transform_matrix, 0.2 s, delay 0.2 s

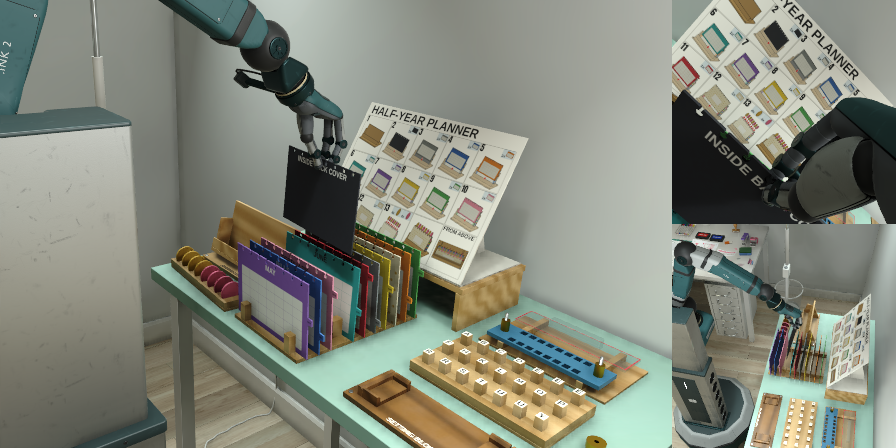R 74 -543 315, 0 -7 -100, 0 -100 7, 0, tips 15 42 124, 20 54 125, 2 53 125. Base. Camera -791 154 603, 71 -61 -34, -63 -77 5
matrix: 1.000 -0.001 -0.001 0.074 -0.001 -0.997 -0.074 -0.543 -0.001 0.074 -0.997 0.315; gripper: 0.000; thumb: 0.015 0.042 0.124; index: 0.020 0.054 0.125; middle: 0.002 0.053 0.125
base: 0.000 0.000 0.000

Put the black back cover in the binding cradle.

matrix: 1.000 -0.002 -0.001 0.075 -0.002 -0.997 -0.074 -0.568 -0.001 0.074 -0.997 0.316; thumb: 0.020 0.078 0.104; index: 0.019 0.030 0.113; middle: 0.005 0.040 0.118
